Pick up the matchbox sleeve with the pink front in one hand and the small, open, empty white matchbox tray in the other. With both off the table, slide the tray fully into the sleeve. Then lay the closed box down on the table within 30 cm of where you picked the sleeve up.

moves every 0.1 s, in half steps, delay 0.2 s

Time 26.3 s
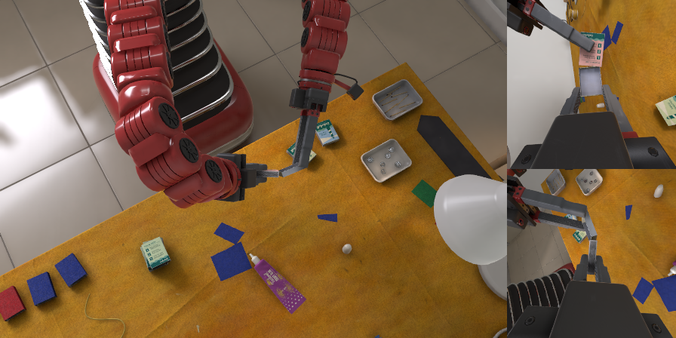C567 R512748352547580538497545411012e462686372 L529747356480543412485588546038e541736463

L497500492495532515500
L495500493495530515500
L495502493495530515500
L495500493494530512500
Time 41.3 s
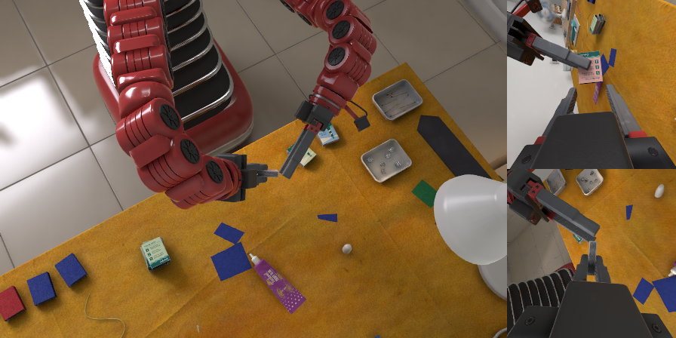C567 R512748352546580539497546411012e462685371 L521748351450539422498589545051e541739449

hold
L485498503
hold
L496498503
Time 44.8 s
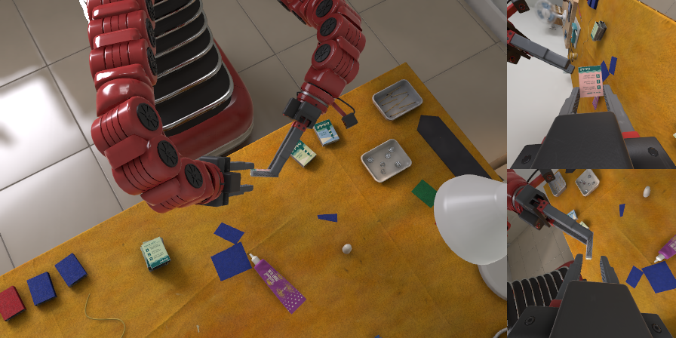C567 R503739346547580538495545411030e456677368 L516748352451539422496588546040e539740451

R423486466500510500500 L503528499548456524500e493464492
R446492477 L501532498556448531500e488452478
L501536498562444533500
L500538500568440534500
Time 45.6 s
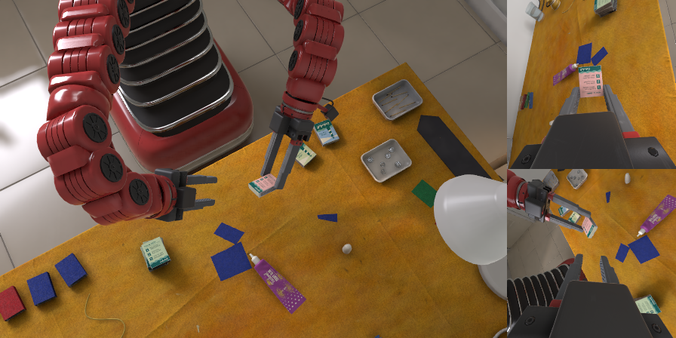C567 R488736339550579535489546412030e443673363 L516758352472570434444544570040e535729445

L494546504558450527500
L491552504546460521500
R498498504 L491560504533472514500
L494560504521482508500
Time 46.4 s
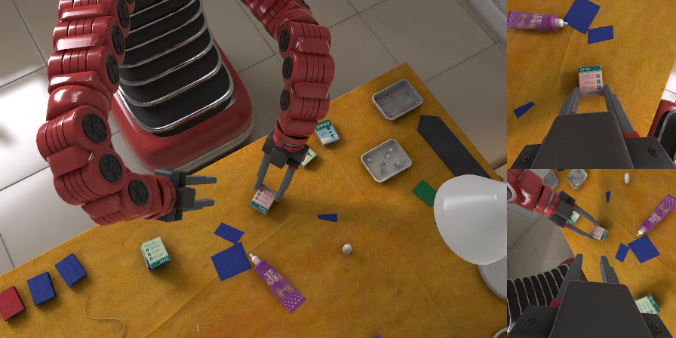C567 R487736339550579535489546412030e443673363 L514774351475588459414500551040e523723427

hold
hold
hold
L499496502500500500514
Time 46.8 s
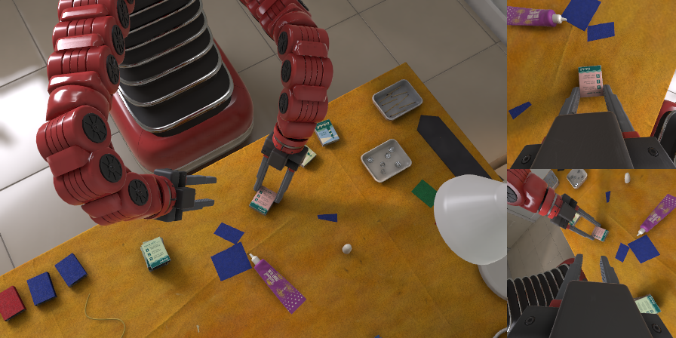C567 R487736339550579535489546412030e443673363 L514776351476588460414500551040e522724427

hold
hold
hold
hold
hold
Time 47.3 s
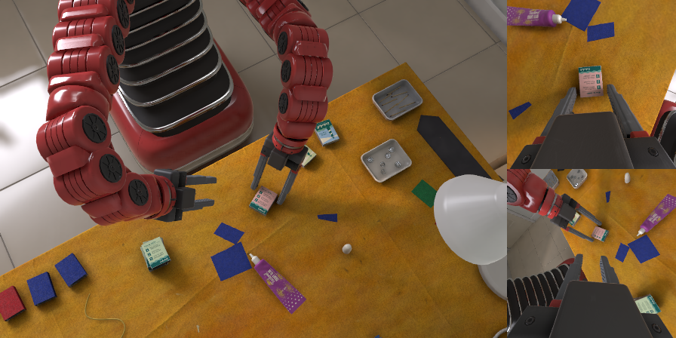C567 R487736339550579535489546412030e443673363 L514776351476588460414500551054e522724427

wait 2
L505474512
L510448521
L514422525
L513410522
L509408518e514442503
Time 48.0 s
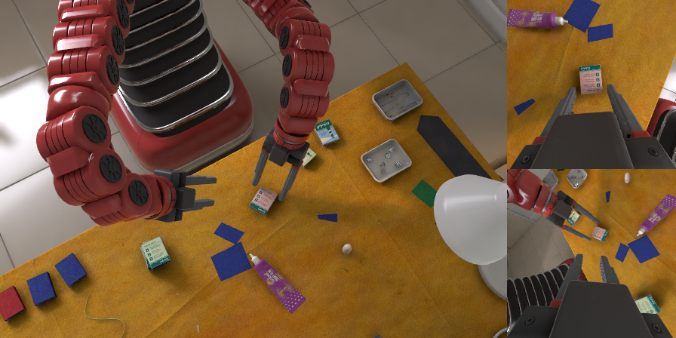C567 R487736339550579535489546412030e443673363 L516770353476588460414500551054e525722429

L508418515e511446496
L504442509
hold
hold
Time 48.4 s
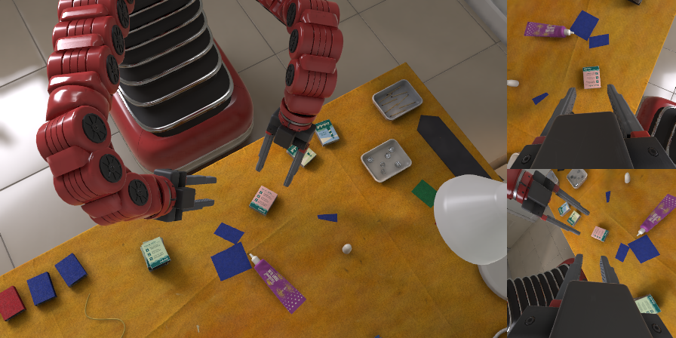C567 R487736339550579535489546412030e443673363 L517757356476588459414500551054e527714430

hold
hold
hold
hold
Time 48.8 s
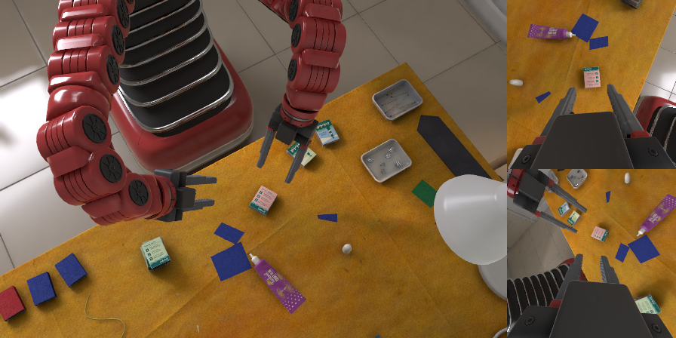C567 R487736339550579535489546412030e443673363 L517756356476588460414500551054e527713429

hold
hold
hold
hold
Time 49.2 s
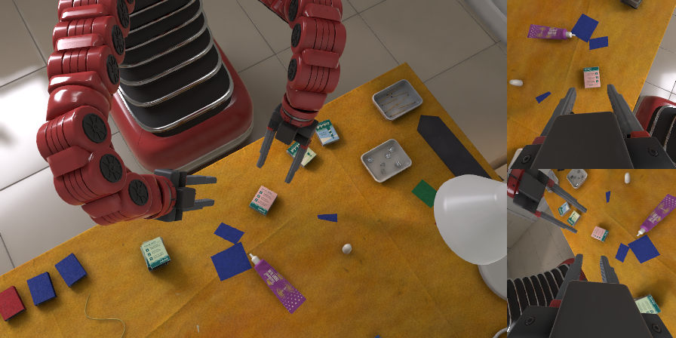C567 R487736339550579535489546412030e443673363 L517756356476588460414500551054e527713429

hold
hold
hold
hold
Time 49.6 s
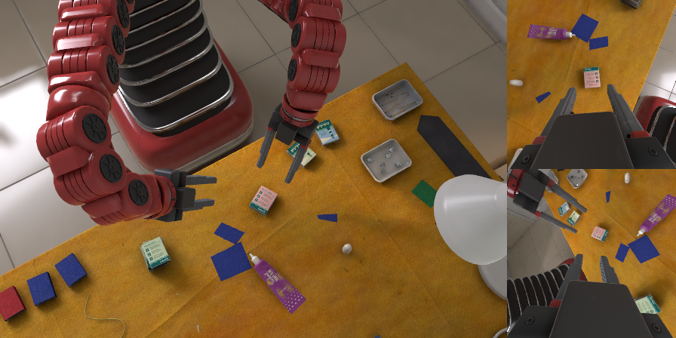C567 R487736339550579535489546412030e443673363 L517756356476588460414500551054e527713429

done
